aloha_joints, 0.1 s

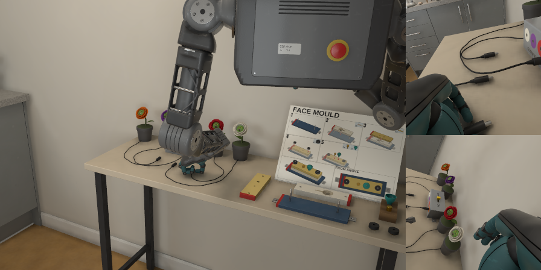R joints 28 17 -44 132 24 -101 25, 391 -1 384, 0 0 -100, 81 59 0, 96, tips 15 -12 123, 21 106 124, 4 106 125, -13 107 122. L joints -10 12 -16 87 -35 -70 124, 418 325 -4, 35 -2 -94, -5 -100 0, 10, tips 18 -29 106, 18 -65 108, 6 -43 74, -10 -40 66. Torso joints 548. Camera -984 142 661, 94 10 -33, 11 -99 2
[-0.178, 0.204, -0.273, 1.511, -0.608, -1.216, 2.159, 0.10, 0.018, -0.029, 0.106, 0.018, -0.065, 0.108, 0.006, -0.043, 0.074, -0.010, -0.040, 0.066, 0.489, 0.293, -0.764, 2.313, 0.425, -1.771, 0.435, 1.00, 0.015, -0.012, 0.123, 0.021, 0.106, 0.124, 0.004, 0.106, 0.125, -0.013, 0.107, 0.122, 0.548]

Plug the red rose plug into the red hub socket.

[-0.178, 0.203, -0.274, 1.505, -0.609, -1.214, 2.161, 0.03, 0.018, -0.033, 0.106, 0.019, -0.060, 0.108, 0.006, -0.044, 0.074, -0.010, -0.040, 0.066, 0.489, 0.293, -0.763, 2.313, 0.426, -1.772, 0.435, 1.00, 0.015, -0.012, 0.123, 0.021, 0.106, 0.124, 0.004, 0.106, 0.125, -0.013, 0.107, 0.122, 0.547]
